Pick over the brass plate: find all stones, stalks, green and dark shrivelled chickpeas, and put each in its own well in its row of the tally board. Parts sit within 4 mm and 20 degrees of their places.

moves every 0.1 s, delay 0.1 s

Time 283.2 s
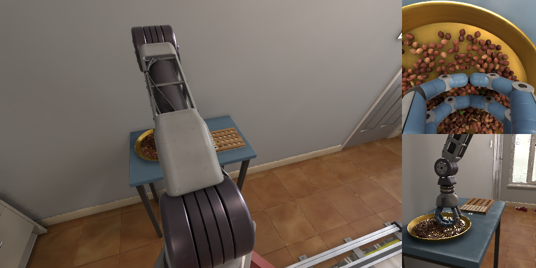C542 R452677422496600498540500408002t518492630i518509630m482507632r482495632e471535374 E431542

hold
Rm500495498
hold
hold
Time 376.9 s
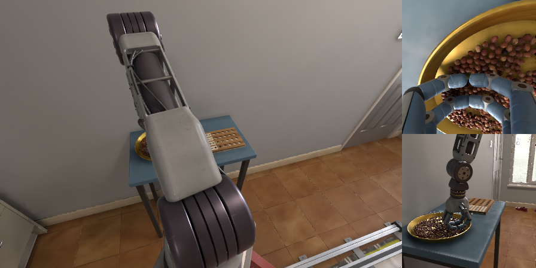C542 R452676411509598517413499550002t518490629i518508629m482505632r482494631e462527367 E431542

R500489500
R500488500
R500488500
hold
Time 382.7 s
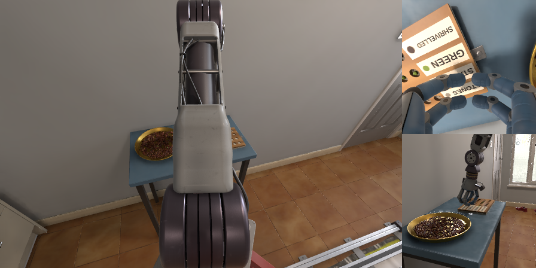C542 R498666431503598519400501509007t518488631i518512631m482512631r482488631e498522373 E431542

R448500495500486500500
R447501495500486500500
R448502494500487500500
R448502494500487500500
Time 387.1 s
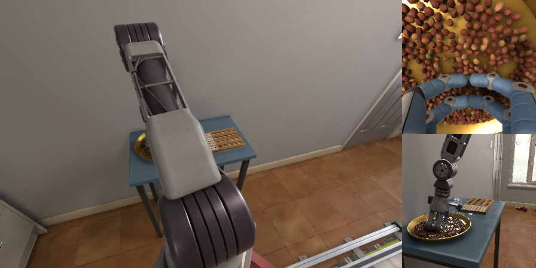C542 R439676426493598517408500460002t518491629i518509629m482505632r482494631e462533370 E431542

R500495499
R500492500
R500489500i500495498m500492496r500508496
R501488500
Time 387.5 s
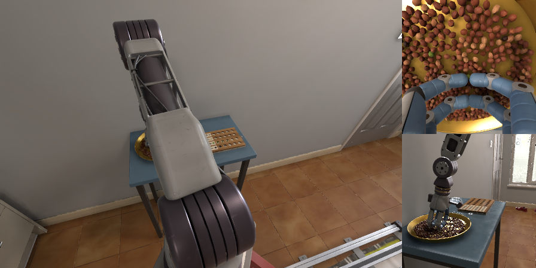C542 R439674425493598518408500460002t518491630i518509630m482505632r482494631e463531369 E431542

R500488500
hold
R500497500
R500500500
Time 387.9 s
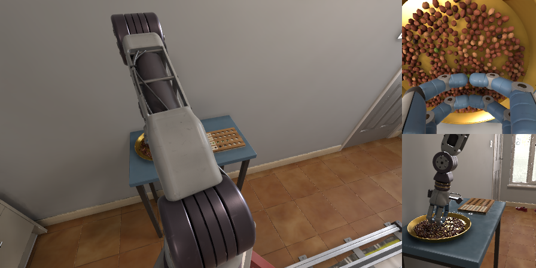C542 R439670425492598518408500460002t518491630i518509630m482505632r482494632e463528368 E431542

hold
R501500500
R508498501
R516496502
R526495503
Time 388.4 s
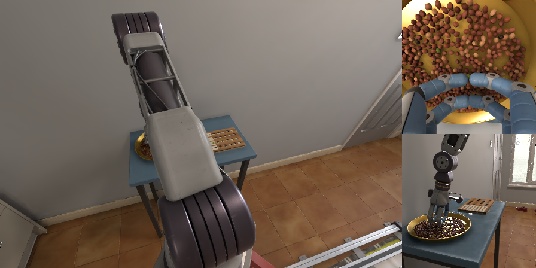C542 R440669425493598518408500460002t518491630i518509630m482505632r482494632e464527368 E431542

R535494504
R543495505
R548497505
R550497506
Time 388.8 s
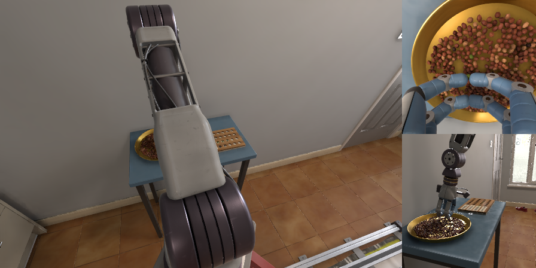C542 R455667427492598518408500460002t518491630i518509630m482505632r482494632e474524369 E431542

R549497506
R549499506
R550500505
R550500505
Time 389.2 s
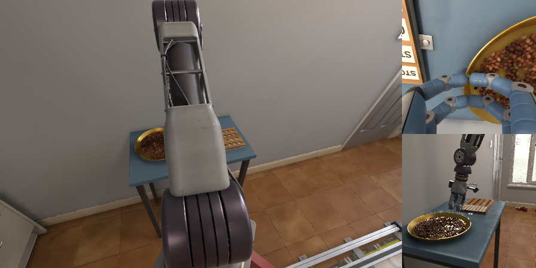C542 R477666429492598518408500460002t518491630i518509630m482505632r482494632e488522372 E431542

R549500505
R549501505
R549501505
R549502506
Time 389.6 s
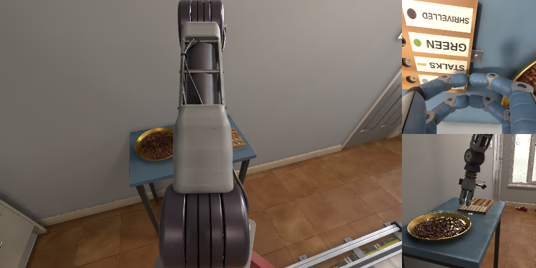C542 R498666432492598518408500460002t518491630i518509630m482505632r482494632e502523373 E431542

R549502506
R550503505
R549504505
R547507505
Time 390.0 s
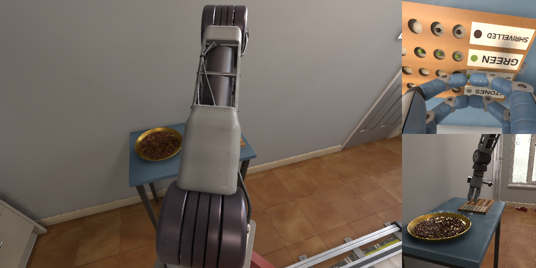C542 R520667434492598518408500460002t518491630i518509630m482505632r482494632e516525373 E431542

R545508505
R537509504
R527509503
R516508502
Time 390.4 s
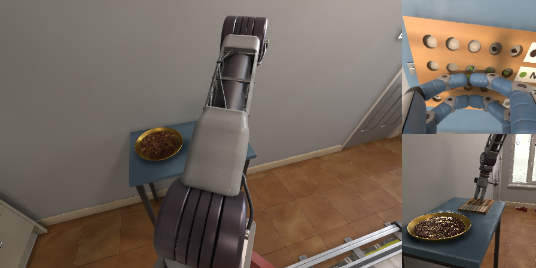C542 R539670436492598517408500460002t518491630i518509630m482505632r482494632e528531373 E431542

R508506501
R503503501
hold
hold
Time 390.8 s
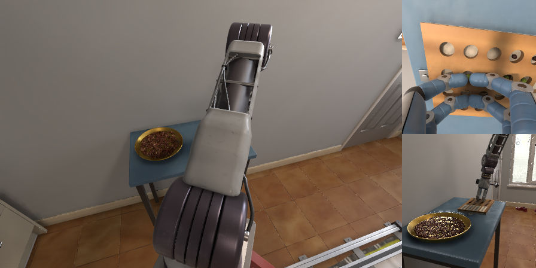C542 R544673436492598518408500460002t518491630i518509630m482505632r482494632e531534374 E431542

Ri500496498m500494497r500506497
Rt500501500i500499500m500498499r500502499
Rt500499500i500501500m500501500r500499500
hold
Rt500499500i500501500
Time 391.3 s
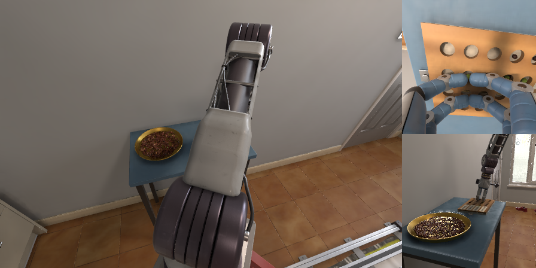C542 R544673436492598518408500460002t518491630i518509630m482506632r482493632e531534374 E431542

Rt500498500i500502500m500501499r500499499
Rt500496500i500504500m500502499r500498499
hold
Rt500497500i500504500
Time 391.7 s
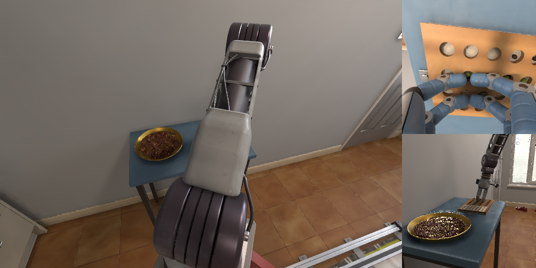C542 R544673436492598518408500460006t518489630i518510630m482508632r482492631e531534374 E431542

Ri500501500
Rt500498501
Rt500499501
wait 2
R495496499500499500500i500499501
R487493498500497500500i500498501
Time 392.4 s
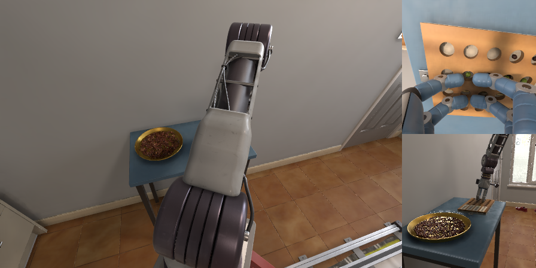C542 R544673436492598518408500460011t518486630i518513630m482509631r482491631e531534374 E431542

R477490496500494500500t500501500m500502500r500498500
R467490495500492500500t500502500i500499500m500503500r500497500
R456491493500491500500t500503500
R450492492499491500500m500502499r500499499
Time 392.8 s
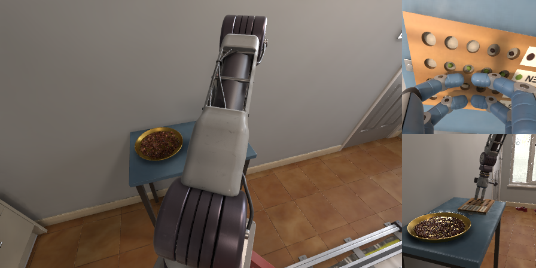C542 R534669435491598517412500453009t518487630i518511631m482510631r482489631e526529373 E431542

R447494491499491500500
R447496491500490501500m500500499
R447497491500490501500
R447498492500491500500
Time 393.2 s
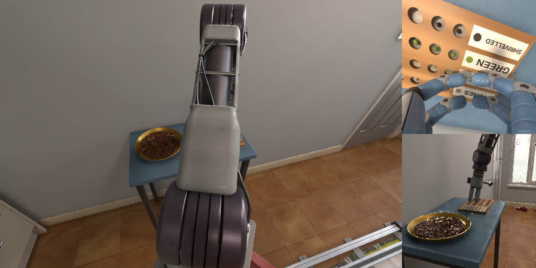C542 R514667432490598515418500443007t518489630i518511630m482512631r482488630e512524373 E431542

R446499491500491500500
R447500491500491501500
R447501491500491501500
R447502491500491500500
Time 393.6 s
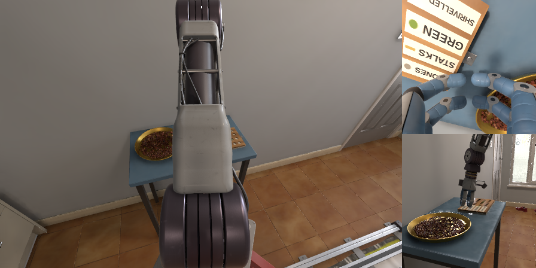C542 R491666428487598514427500432007t518489630i518511630m482512630r482488630e498522372 E431542

R447502491500490500500
R448503492500491501500
R453505492500493501500
R461506493499494500500
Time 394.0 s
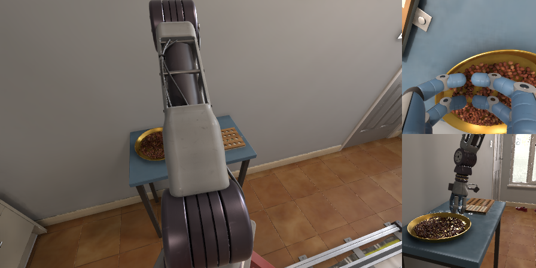C542 R465667424485598512439500421007t518489630i518511630m482512630r482488630e483522371 E431542

R472506495500496500500
R481506498500498501500
R490504499
hold
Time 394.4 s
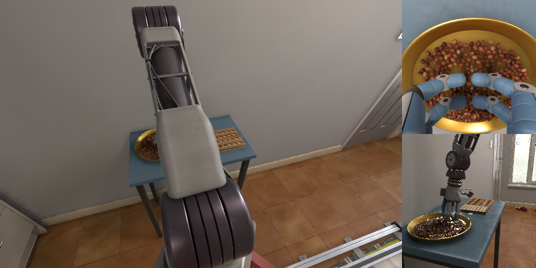C542 R452670421484598510444500417007t518489630i518511630m482512630r482488630e474525370 E431542

hold
hold
R501506499
R501511498500499499500
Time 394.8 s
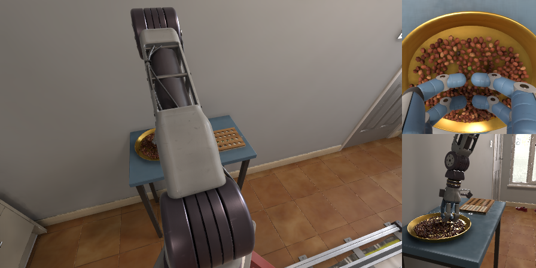C542 R451670421484598510444499417007t518489630i518511630m482512630r482488630e474526370 E431542

R500512498
R500509499
R500508500
R500506500
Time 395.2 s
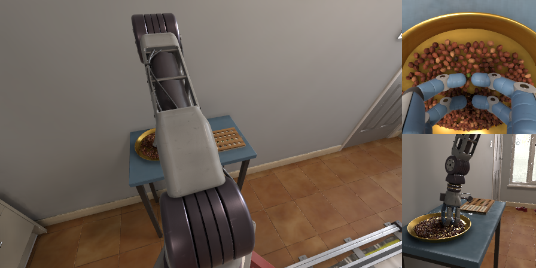C542 R451675420485598510445500417007t518489630i518511630m482512630r482488630e473529372 E431542

R500504500
R500504500t500499501
Ri500501501
hold
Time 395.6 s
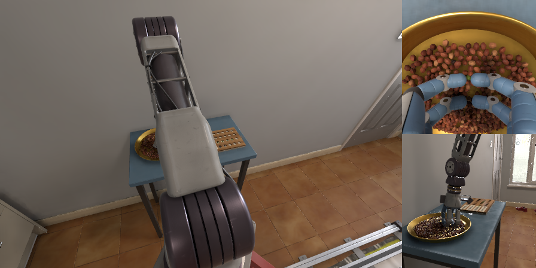C542 R451676421485598510445500417005t518489630i518510629m482512630r482488630e473530373 E431542

Ri500502502
Rt500498502
hold
hold
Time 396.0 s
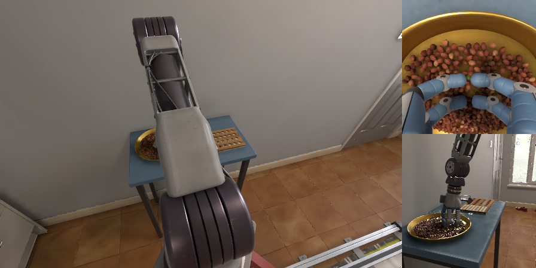C542 R451676421485598510445500417005t518489629i518511629m482512630r482488630e473530373 E431542

Ri500503502
Rt500497503i500503503
Rt500502501i500498501m500497500r500503500
Rt500504501i500496501m500495500r500505500
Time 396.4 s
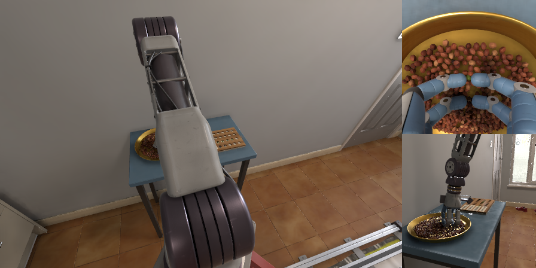C542 R451676421485598510445500417006t518489630i518511630m482512630r482488630e473530373 E431542

hold
Rt500498500i500501500m500495500r500505500
Rt500497500m500495500r500505500
Rm500495500r500505500
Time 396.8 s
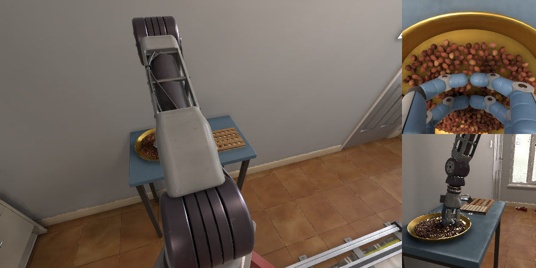C542 R451676421485598510445500417003t518491630i518509630m482507631r482493630e473530373 E431542

Ri500501501m500494499r500506499
Rt500500501m500498498r500502498
Rt500502500i500497500m500494496r500505496
Rt500503500i500495499m500492495r500507495
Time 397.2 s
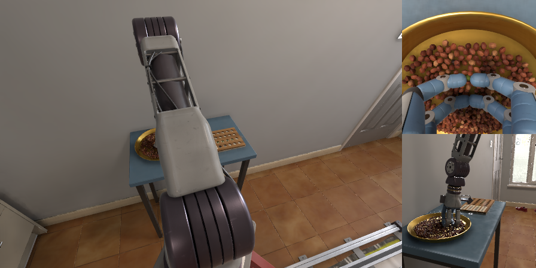C542 R451676420485598510445500417004t518490629i518510629m482506632r482494632e473530373 E431542

Ri500496499m500493496
hold
hold
R499499500
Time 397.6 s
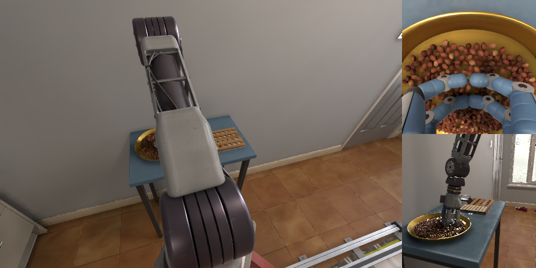C542 R451676421485598510445500417002t518491629i518509629m482506631r482494631e473530373 E431542

R499495500
R500492500
R500489500t500503499i500496498m500492496r500508496
R500488500
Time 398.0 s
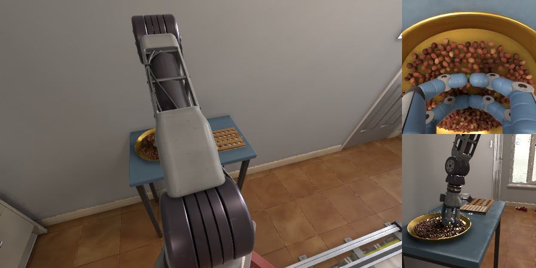C542 R451674420485598510445500417002t518491630i518509630m482506631r482494631e473529372 E431542

R500488500i500495498
R500492500
hold
Rt500503498i500495497
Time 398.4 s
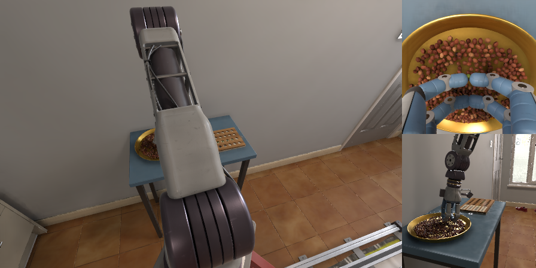C542 R451670421485598510445500417002t518491630i518509630m482505631r482494631e474525370 E431542

hold
hold
hold
hold
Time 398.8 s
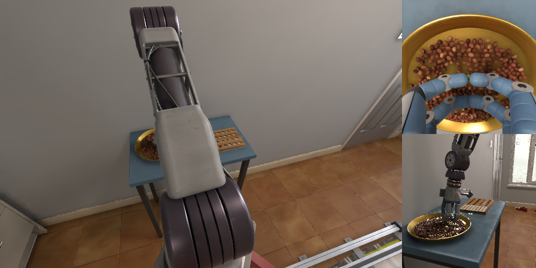C542 R451670420485598510445500417002t518491630i518509630m482505631r482494631e474525370 E431542

R508498501501501500500
R517495503501502500500
R529494506500504500500
R537495507499505500500
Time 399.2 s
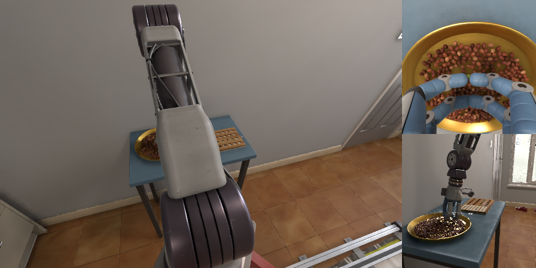C542 R453669421485598511444501417002t518491630i518509630m482505631r482494631e476524370 E431542

R545495508500505500500
R550496509500505500500
R552497509500505500500
R552498510500505500500
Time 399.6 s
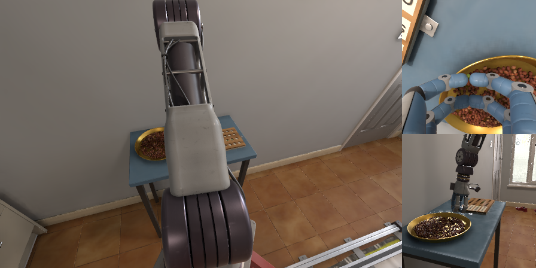C542 R470667424485598512438500421002t518491630i518509630m482505631r482494631e488522372 E431542

R552499509500505500500
R552500509500505500500
R552500509500505499500
R552501509500505499500
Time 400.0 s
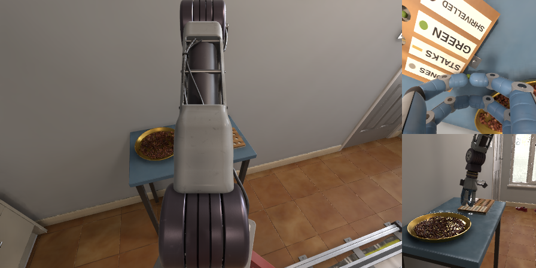C542 R496666428486598513432500427002t518491630i518509630m482505631r482494631e504522373 E431542

R552501509500505500500
R552502510500505500500
R552503509500505499500
R551505509500505499500
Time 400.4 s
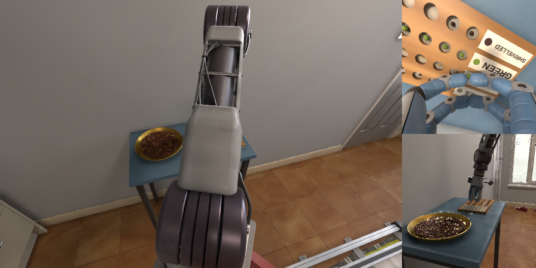C542 R519666432487598514426499432002t518491630i518509630m482505631r482494631e518525373 E431542

R550506509501505500500
R547508509501505500500
R539508507500505499500
R528509505500504499500
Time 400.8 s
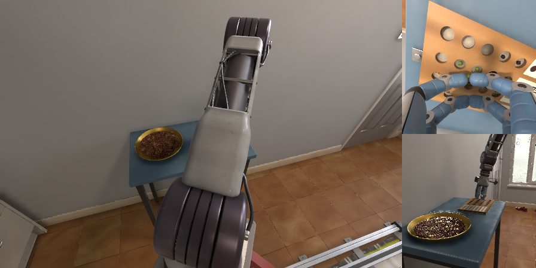C542 R541669436488598515421500438002t518491630i518509630m482505631r482494631e531532373 E431542

R517508503
R509507502500501500500
hold
hold
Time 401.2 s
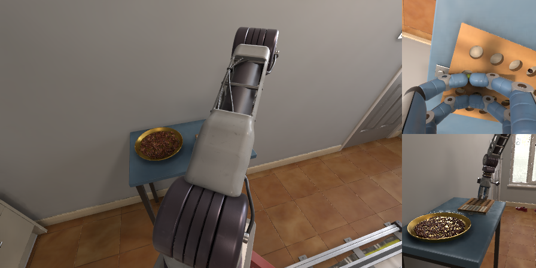C542 R550672438489598515419500441002t518491630i518509630m482505631r482494631e536537373 E431542

hold
hold
R500500500
hold
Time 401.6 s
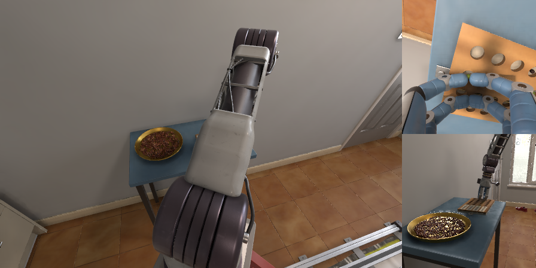C542 R550673438489598515419500441002t518491630i518509630m482505631r482494631e536537373 E431542

Rt500502499i500497498m500495498r500505498
Rt500501500i500499500m500499500r500501500
Rt500499500i500501500m500501500r500499500
hold
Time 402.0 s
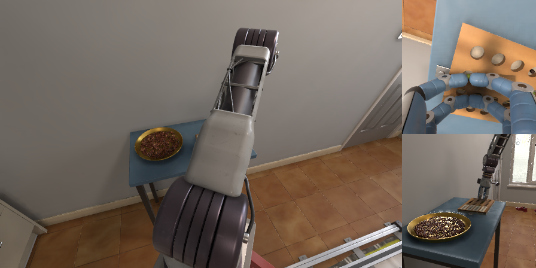C542 R550673438489598516419500441002t518491630i518509630m482506632r482494632e536537373 E431542

Rt500498500i500502500m500501499r500499499
Rt500497500i500503500m500504499r500496499
Rt500498500i500502500m500505499r500496499
Rm500504499
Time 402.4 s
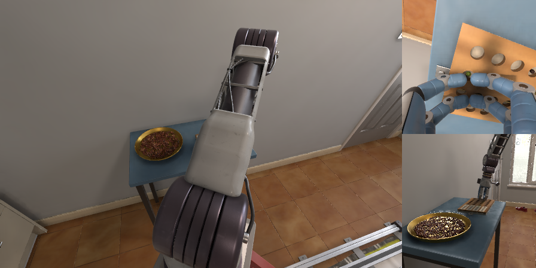C542 R550673438489598516419500441006t518489630i518511631m482508631r482492631e536537373 E431542

hold
hold
hold
hold
